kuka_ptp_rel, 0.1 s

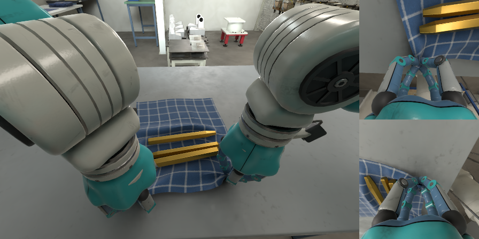R joints 46 28 -72 118 -128 96 121, 283 -81 908, 0 1 -100, -87 50 1, 2, tips 0 -7 124, 6 0 125, 0 8 127, -9 0 126. L joints 67 30 -96 126 -122 79 81, 228 90 907, -1 0 -100, 83 -56 -1, 4, tips 0 9 120, 8 0 119, 0 -8 119, -6 0 118. Torso joints 571. Base. Head 6 45. Camera 157 9 1168, 70 7 -71, 10 -99 0

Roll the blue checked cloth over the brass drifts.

R: PTP_REL {A1 -1.09, A2 -0.27, A3 -0.23, A4 1.15, A5 -1.05, A6 0.87, A7 3.03}
R: GRIP(0.0)
L: PTP_REL {A1 0.07, A2 0.08, A3 -0.27, A4 0.16, A5 -0.15, A6 -0.10, A7 -0.71}
L: GRIP(0.0)
